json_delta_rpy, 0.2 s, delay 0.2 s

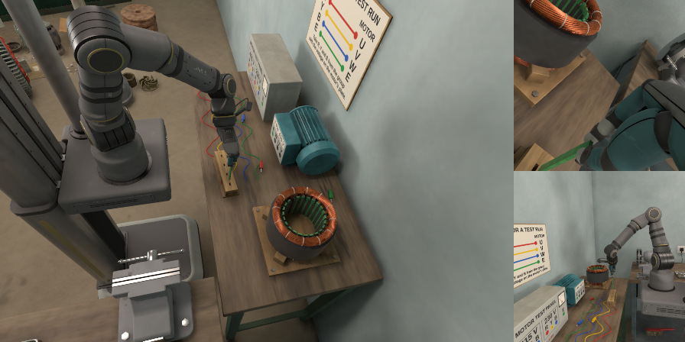R 361 -64 978, 0 -2 -100, 0 -100 2, 1, tips 12 27 105, 14 45 106, 5 37 59. Base. Camera 241 -567 1653, 22 55 -81, 97 -23 11

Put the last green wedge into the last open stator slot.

{"arm": {"position": {"x": 0.9, "y": 0.5, "z": 10.9}, "rotation": {"roll": 0.0, "pitch": -0.1, "yaw": 3.5}, "grip": 0.00, "thumb": {"thumb_x": 1.5, "thumb_y": -0.2, "thumb_z": 0.7}}}
